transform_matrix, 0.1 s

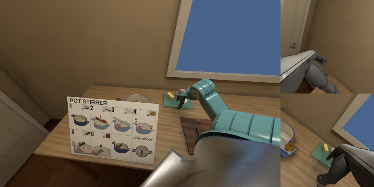R 285 -506 119, 8 8 -99, 62 -79 -1, 36, tips 15 12 125, 15 82 126, 6 44 74. L 531 160 523, 17 -88 -45, -98 -18 -3, 96, tips 15 12 123, 21 -106 124, 4 -106 125. Base. Head -40 40. Camera 116 -55 554, 59 -49 -64, -64 -76 0
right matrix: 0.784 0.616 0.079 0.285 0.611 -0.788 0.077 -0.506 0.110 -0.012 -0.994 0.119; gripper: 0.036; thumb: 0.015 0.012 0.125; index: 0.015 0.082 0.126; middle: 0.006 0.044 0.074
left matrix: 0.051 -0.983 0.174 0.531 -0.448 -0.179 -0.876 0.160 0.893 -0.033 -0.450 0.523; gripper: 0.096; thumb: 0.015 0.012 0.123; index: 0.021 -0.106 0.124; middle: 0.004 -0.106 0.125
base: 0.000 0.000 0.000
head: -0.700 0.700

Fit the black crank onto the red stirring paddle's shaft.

right matrix: 0.765 0.635 0.107 0.235 0.627 -0.772 0.101 -0.530 0.146 -0.010 -0.989 0.117; gripper: 0.023; thumb: 0.015 0.021 0.125; index: 0.015 0.071 0.126; middle: 0.005 0.044 0.074
left matrix: 0.051 -0.983 0.175 0.531 -0.449 -0.180 -0.875 0.160 0.892 -0.034 -0.451 0.523
